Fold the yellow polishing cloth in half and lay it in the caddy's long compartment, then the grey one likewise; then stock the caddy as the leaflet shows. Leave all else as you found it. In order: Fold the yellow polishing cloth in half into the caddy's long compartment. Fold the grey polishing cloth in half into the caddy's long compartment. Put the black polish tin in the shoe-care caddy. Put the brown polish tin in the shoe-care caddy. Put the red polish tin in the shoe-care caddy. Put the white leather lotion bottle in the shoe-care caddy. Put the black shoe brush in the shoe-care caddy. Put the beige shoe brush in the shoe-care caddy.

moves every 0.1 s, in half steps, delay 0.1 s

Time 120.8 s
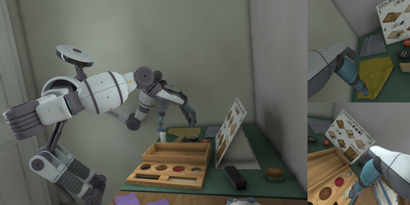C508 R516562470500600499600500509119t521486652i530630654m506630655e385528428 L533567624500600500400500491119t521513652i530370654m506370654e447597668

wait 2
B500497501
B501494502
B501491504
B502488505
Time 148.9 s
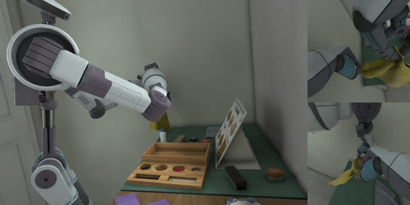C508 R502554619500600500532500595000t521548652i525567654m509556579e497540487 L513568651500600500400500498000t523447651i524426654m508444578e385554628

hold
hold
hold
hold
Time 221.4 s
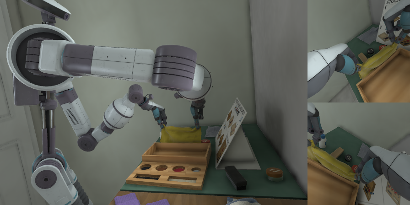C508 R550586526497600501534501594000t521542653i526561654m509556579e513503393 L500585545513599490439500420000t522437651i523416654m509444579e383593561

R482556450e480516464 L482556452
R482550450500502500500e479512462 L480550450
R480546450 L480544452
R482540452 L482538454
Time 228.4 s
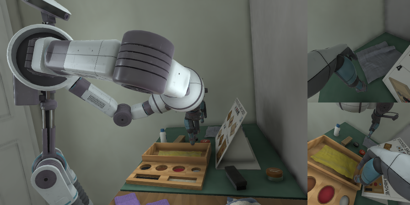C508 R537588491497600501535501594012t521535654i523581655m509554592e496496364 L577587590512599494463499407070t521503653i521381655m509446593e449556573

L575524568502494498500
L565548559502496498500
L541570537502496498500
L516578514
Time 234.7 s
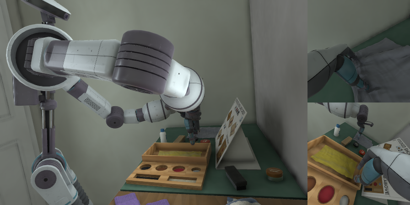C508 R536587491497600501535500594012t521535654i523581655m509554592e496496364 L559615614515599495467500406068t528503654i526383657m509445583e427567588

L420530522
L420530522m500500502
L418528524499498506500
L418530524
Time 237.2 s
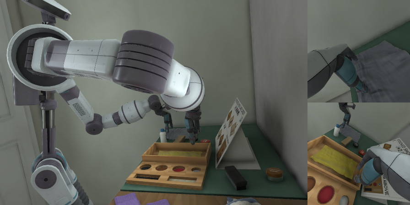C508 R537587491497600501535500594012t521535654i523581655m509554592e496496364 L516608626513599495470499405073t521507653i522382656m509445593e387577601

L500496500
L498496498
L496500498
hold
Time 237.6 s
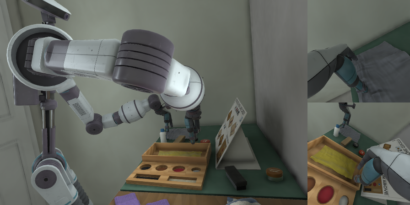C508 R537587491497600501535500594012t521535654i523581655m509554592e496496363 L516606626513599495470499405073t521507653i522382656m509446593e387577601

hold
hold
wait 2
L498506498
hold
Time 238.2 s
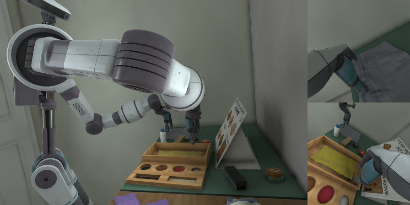C508 R537587491497600501535500594012t521535654i523581655m509554592e496496364 L516606626513599495470499405073t521507653i522382656m509446593e387577601

hold
hold
R501502512t500499500i500502500 L494502501500500502500t500497500i499497498
R503502528t500495500i499505500 L488502501501500506500t500493500i499500498
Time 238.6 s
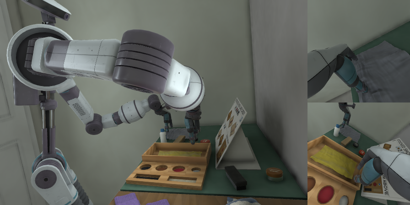C508 R537587492497600501535500594013t521535654i523581655m509554592e497496364 L515607625513599495470499405072t521506653i522382656m509446593e386577601

R508502553t500492500i499508500 L480504504503500508500t500490500i500503498
R513502577500498498500t500489500i498510500 L477502507505498509500t500489500i500506498
R517502595t500489500i499511500 L479504507503498510500t500489500i500507499
R518500603500498498500t500490500i499509500e550518585 L486502504503500506500t500489500i500509500
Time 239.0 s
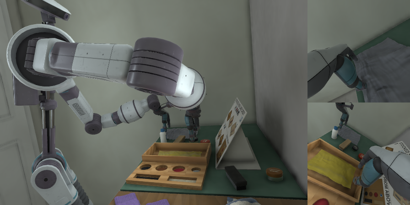C508 R540587507498600500534500594029t521524654i522592655m509554592e505500376 L510607627507600498470500404057t522494653i521388654m509446593e385576602

R518500603500498498500e549514591 L492502501t500489500i500510500
R518500603500498498500 L496502500500500502500t500496500i500511500
R518500603500498498500 L500500500t500497500i500506500
R518500603500498498500 Lt500498500i500505500
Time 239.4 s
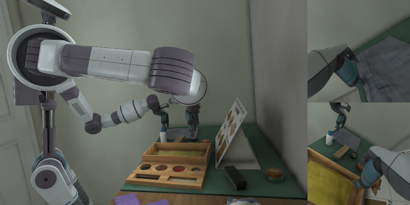C508 R544587529498600500532501595037t521518654i521597655m509554592e514504396 L509607627505600499470500405042t522485653i521400654m509446593e385576602

R518500603500498498500e530512597 Lt500497500
R519500605e526508598 Lt500498500i500503500m500500499
R519500605502498498500e522508598 Lt500493500i501508500m500500497
R518502603e518510599 Lt500501500i500500501m499500500
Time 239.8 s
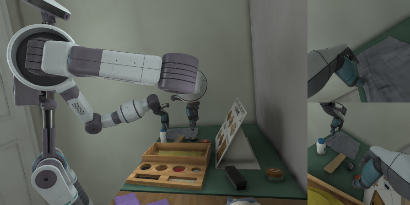C508 R548587552498600500531501595037t521518654i521597655m509554592e520506418 L509607627505600499470500405037t522482653i522404654m509445592e385576602

R518502601500498496500e512508599 Lt499500500i500498500m500500501
R520498602500498496500e508506602 Lt500502500
R518500603e502506602
R518504603502498498500e497508605
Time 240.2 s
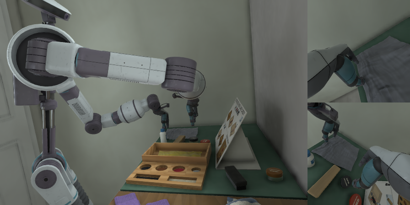C508 R552587574499600499530501595037t521518654i521597655m509554592e522507441 L509607627505600499470500405037t521482653i522402654m509446593e385576602

R518500603e493506606
R518500603500498496500
R518506601500498496500
R518510601
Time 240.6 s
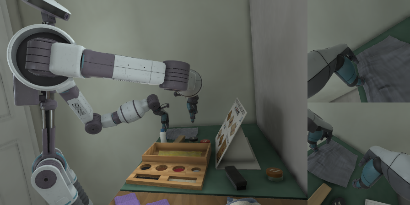C508 R556587597500600499528501596037t521518654i521597655m509554592e519509465 L509607627505600499470500405038t522482653i522402654m509446593e385576602

R517530593502498498500
R514554579
R510572547e459532575
R506578515502500496500
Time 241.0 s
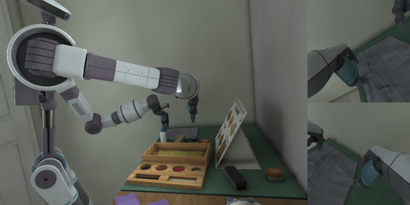C508 R559597613500600499527501596038t521518654i521597655m509554592e510515487 L509607627505600498470500405038t522482653i522402654m509446593e385576602

R506564497
R502544496
R502518498
hold
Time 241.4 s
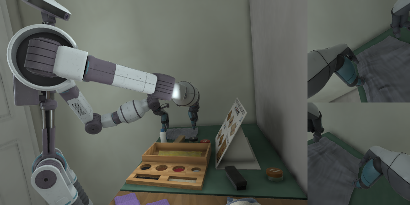C508 R560606613502600499527500596038t521518654i521597655m509554592e507520490 L510607627505600499470500405038t522482653i522402654m509446593e385576602

hold
hold
hold
R502500500
L500498500
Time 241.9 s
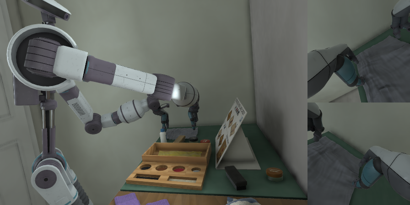C508 R559607613502600499527500596038t521518654i521597655m509554592e507520490 L509607627505600498470500405038t522482653i522402654m509446593e385576602

L502496500
hold
L500500500
hold
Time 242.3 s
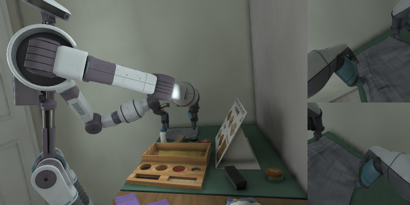C508 R560607613502600499527500596038t521518654i521597655m509554592e507520490 L510606627505600498470500405038t522482653i522402654m509446593e385576602

hold
R498508498 L500506500
R497516494 L502516500500502500500
R495528493 L504528498
R495532493 L504534498500502500500
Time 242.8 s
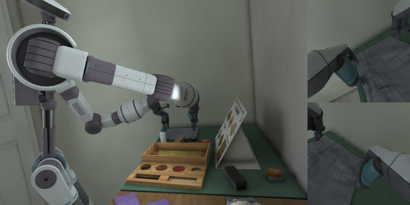C508 R559609612502600499527500596038t521518654i521597655m509554592e506522490 L510609627505600498469500405038t522482653i522402654m509446593e385576602

R495530495 L502530498
R498522496 L502520500
R500508500
hold
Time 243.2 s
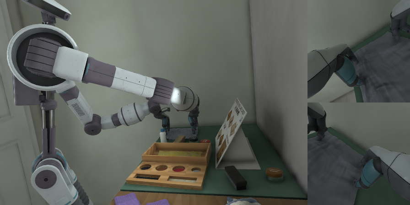C508 R558615611502600499527500596038t521518654i521597655m509554592e505524490 L510614626505600498469500405038t522482653i522402654m509446593e385577600

L498500500
hold
hold
R500500500
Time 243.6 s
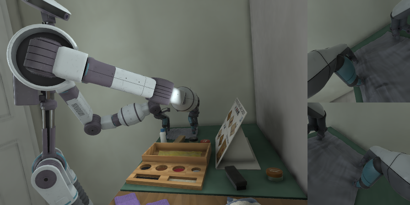C508 R558615612502600499527500596038t521518654i521597655m509554592e505524490 L510614626505600498469500405038t522482653i522402654m509446593e384577600

R500502500 L500502500
R500504500 L500504500
R500506500 L500506500
R500506500
R500506500 L500506500
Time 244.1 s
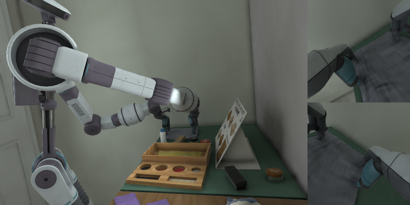C508 R558615611502600500527500596038t521518654i521597655m509554592e504524490 L510614627505600498469500405038t522482653i522402654m509446593e384577600

Ri500500499
R502508500t501500499 Lt499500500
hold
hold
hold
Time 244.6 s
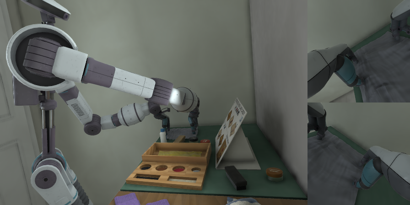C508 R558616611502600499527500596038t521518653i521597654m509554592e504525491 L510614626505600498469500405038t522481653i522402654m509446593e384577600

Rt501502501i501499501 Lt500499500i500502500
R500504500t500505501i500495501 Lt500495500i500505500
Rt501509501i501492501 Lt500492500i501508500
Rt500512500i501489500 Lt500489500i501511500
Rt501512500i502487500 Lt500489500i501512500
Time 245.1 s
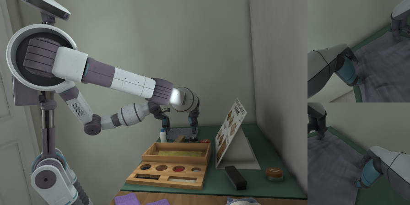C508 R558615611502600500527500596032t521522654i521593655m509554592e504525490 L510614626505600498469500405031t522478653i522407655m509446593e384577600

Rt501512500i502486500 Lt500502500i501511500
Rt501512500i502486500 Li501511500
R502508502t500512499i501491499 Li502512500
R502508500498500500500t500506499i501490499 Lt500492499i501505499m500500499
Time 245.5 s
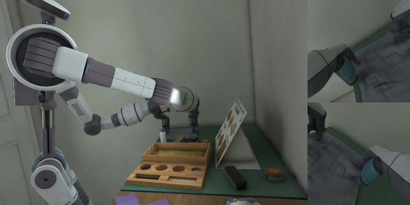C508 R558615612502600500527500596016t521532654i523583656m509554592e504525490 L510614627505600499469500405027t522478653i523416655m509446593e384577600

Rt500506499i501490499 Lt501481497i502512496m500500496
L502506496498502500500t501476496i502517494
Rt500504500i501490499 Lt501484497i502513496m500500496
Rt500504500i502489499 Li501505499m500500496
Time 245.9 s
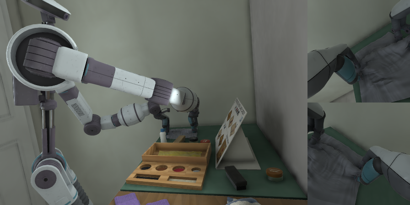C508 R558615612502600500527499596007t521539653i523579656m509554592e504525491 L510615626505600498468500405000t523458650i525432651m509445589e384577600

Rt500504500i502488499 Lt500497500i500501501m500500496
Rt500504500i502488498 Lm500500496
Rt500504500i502487498 Li500502500m500500496
Rt500504500i502489498 L500502500t499497500i500503500m500500496
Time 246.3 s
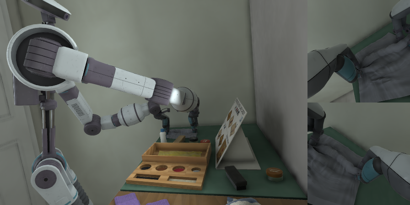C508 R558615612502600500527499596000t522543653i524572656m509554592e504525491 L510615627505600498468500405000t523456651i525433652m509445585e384577600

R500508496t500504500i501491498 Lm500500496
Rt500505500 Lt500497500i500502500m500500496
Rt500501500 Lt500496499i500503499m500499497
Rt501510497i502487496m500500498
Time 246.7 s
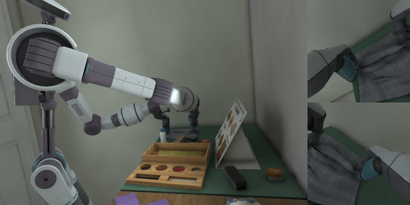C508 R558615612502600499527500596000t521546654i525566656m509554592e504524491 L510615626505600498468500405000t523455651i525434652m509445579e384577600

Rt502517494i504479492m500499496 Lt500495499i501504499
hold
Rt501516495i502481493m500500496
Rt500514495i498483493m500500496
Rm500500496 Li500504499
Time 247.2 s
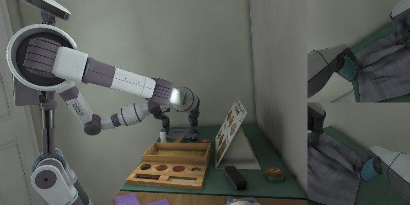C508 R558615612502600499527500596000t521547653i527564655m509554588e504524491 L510615626505600498468500405000t523455651i526434652m509444578e384577600

Rm500500496
Rm500500496
R502504498t503515496i502485495m500500496 L500500500t500494499i501505499
R502496498m500500496 L500492500
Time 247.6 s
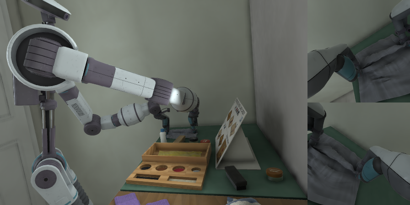C508 R558615612502600499527500596000t519545653i525563654m509554582e504524491 L510615627505600498468500405000t523455652i525435652m509444578e384577600

R500482498m500501497 L502482500
R500464498 L502466500t500492498i501506498
R496456500m500502499 L502458500
R496468498 L502466500
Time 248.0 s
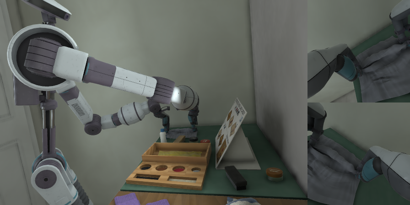C508 R558611612502600499527500596000t519546653i525564655m509555579e506522489 L511611627505600498468500405000t523455652i526435653m509444578e385577601

R496482500 L500480498i501507498
R500492500
hold
Lt500491498i501507498
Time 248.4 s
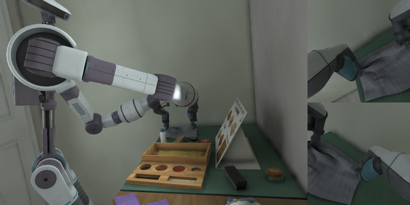C508 R558606612502600499527500596000t519546653i525564655m509556579e508520487 L511605626506600498468500405000t522455652i525435653m509444578e386576602

hold
Lt500491497
Lt500490497i501509497
hold
L498502500
Ri503485494
hold
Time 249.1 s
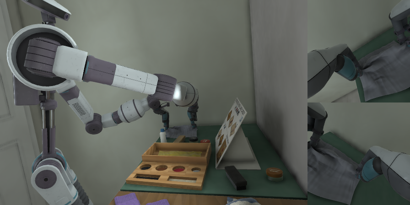C508 R558606612502600499527500596000t519546653i525564655m509556579e508520487 L511605626505600498468500405000t522455653i525436654m509444578e386576602

L500502500
hold
R500502500t503512496
R500508500 L500506500
R500518500 L498514500
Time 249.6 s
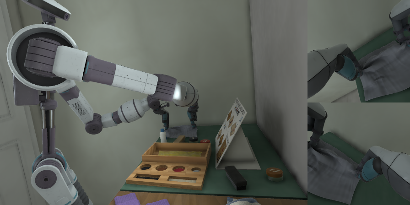C508 R558606612502600499527500596000t520547653i526565655m509556579e508520487 L511605626505600498468500405000t522455653i525436654m509444578e386576602

R502528500 L498524500
R502532500i502484494 L498530502
R500530500 L498528502
R502526500 L498522500e494500501
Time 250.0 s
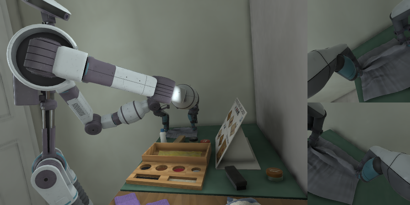C508 R558612612502600499527501596000t520547653i526565655m509556579e505524489 L510611627505600498468500405000t522455653i525436654m509444578e384577600

R502514500 L500512500
L500504500
R498508498
hold
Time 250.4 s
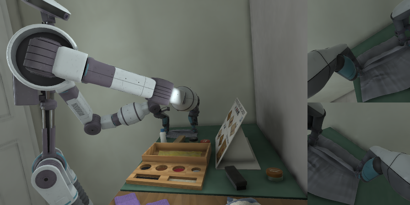C508 R558614611502600499527500596000t520547653i526565655m509556579e504524490 L510613626505600498468500405000t522455653i525436654m509444578e384577601

hold
hold
L500500502
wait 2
L502500502
L502498502t500497498i500500499m500500502
Lt500514501i498481502m500500507
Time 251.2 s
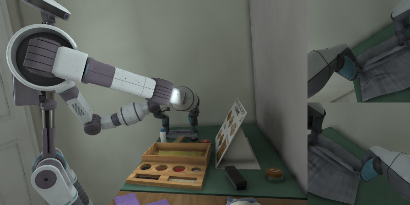C508 R558614611502600499527500596000t520547653i526565655m509556579e504524490 L510613627505600498468500405000t522455653i525436654m509444578e384577601

L500498502t499530501i496467502m500503510
Lt499532501i497471501m500501507
Li498480499
Lt500509499i499488499m500499505
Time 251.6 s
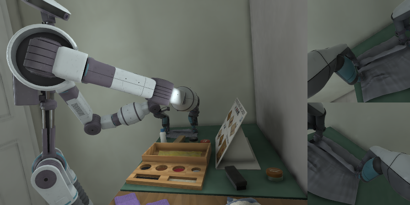C508 R558614611502600499527500596000t520547653i526565655m509556579e504524490 L510613627505600498468500405036t521483654i522406655m509446588e384577601

hold
Li500496500
hold
hold
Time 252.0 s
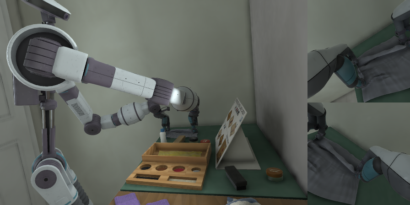C508 R559614611502600499527500596000t520547653i526565655m509556579e504524490 L510613627505600498468500405046t521488653i521397655m509445592e384577601

hold
L500498500
L500496500
L500496500
L500496500
L502496502
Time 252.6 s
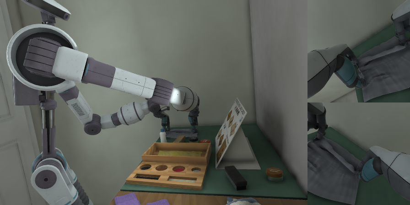C508 R559614611502600499527500596000t520547653i526565655m509556579e504524490 L510612627505600498468500405046t521488653i521397655m509445592e384577601

hold
L500498500
hold
hold
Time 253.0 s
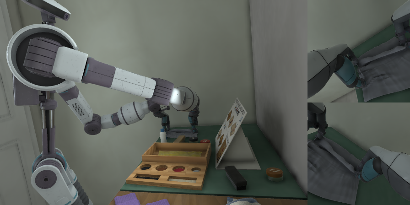C508 R559614611502600499527500596000t520547653i526565655m509556579e504524490 L510611627505600498468500405046t521488653i521397655m509445592e384577601

hold
L502488500t500496500i500502500
L500478498500504500500t500492500i500506500
L499478492500514502500t500489500i500509500
L494488485500526502500t500488500i501511500
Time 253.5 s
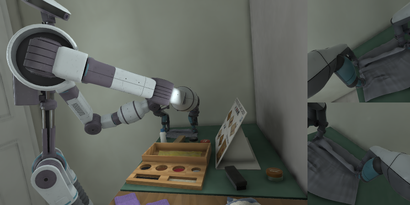C508 R559614611502600499527500596000t520547653i526565655m509556579e504524490 L510608627506600498467500406042t521485653i521399655m509445592e384576602

L494492481500534502500t500490500i501511500
L492498481500536502500t500491500i501511500
L494500481500536502500t500492500i501511500e468482532
L494502481500536502500t500491500i501511500e470480532
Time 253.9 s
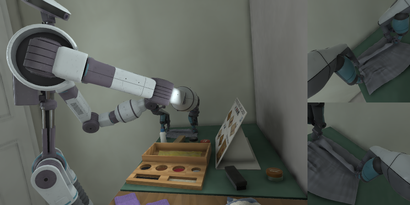C508 R558614611502600499527500596000t520547653i526565655m509556579e504524490 L509606622503600498444500417021t521471653i522414655m509445592e378573608

L493502479500536500500t500491500i501511500e471482530
L493502479500536500500t500490500i501506500
L494502481500536502500t500491500i501506500
L496498480500536500500t500499499i500504499
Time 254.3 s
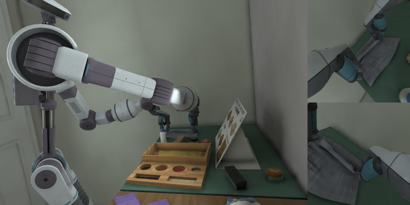C508 R558614611502600499527501596000t519547653i526565655m509556579e505525490 L507607618502600499426501433006t521461653i524425655m509445592e373570613

L493498479498536500500t501492497i502513496m500500498
L491500479500536502500t500499500i500501500m500500501
L494502481500534502500t500498500i500501500m499500500
L494502483500530500500t501493498i501505498m500500498
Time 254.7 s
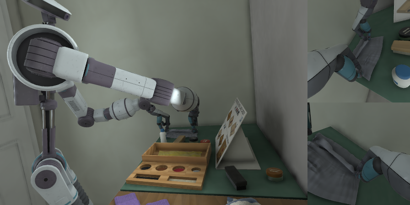C508 R558614611502600499527500596000t520547653i526565655m509556579e505525490 L506606614500600500411500455000t522454652i525434653m509445591e369566619

L497502488498520500500t500502501i500498501m500500501
L497500492498512500500t500502501i500497501m500500501
Lt499502501i499497501m500500499
L500502500500502500500t499501501i499498501m500500501
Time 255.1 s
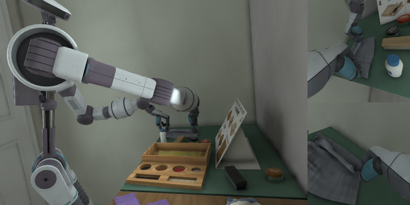C508 R558614611502600499527500596000t520547653i526565655m509556579e505525490 L505606611500600500404500471000t522455653i525430654m509446593e367562622

L500502500t500498500i500502500m500501500
Lt501493498i501507498m500500498
Lt500500501i500499500m500500501
Lt500502501
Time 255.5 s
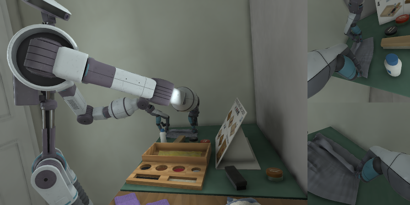C508 R558614611502600499527500596000t520547653i526565655m509556579e505525490 L505606610500600500404500471000t522454653i525432654m509446592e367562622

Lm500500502
Lt500501500
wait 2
L500508498
L500518498
